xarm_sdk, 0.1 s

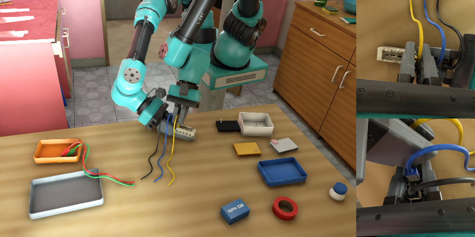R 433 472 29, -62 62 -48, 71 70 0, 20. L 422 490 67, 39 39 -83, 71 -71 0, 8. Camera 762 1158 639, -36 -71 -60, -91 41 6
right.set_servo_cartesian([433.4, 471.8, 28.7, -179.9, -61.3, 134.6])
right.set_gripper_position(178)
left.set_servo_cartesian([422.2, 490.3, 66.7, 179.8, -33.7, 45.2])
left.set_gripper_position(69)

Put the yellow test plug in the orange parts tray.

right.set_servo_cartesian([432.4, 471.6, 23.8, -179.5, -61.4, 134.3])
right.set_gripper_position(0)
left.set_servo_cartesian([422.2, 490.6, 66.9, 179.8, -33.7, 45.2])
left.set_gripper_position(0)
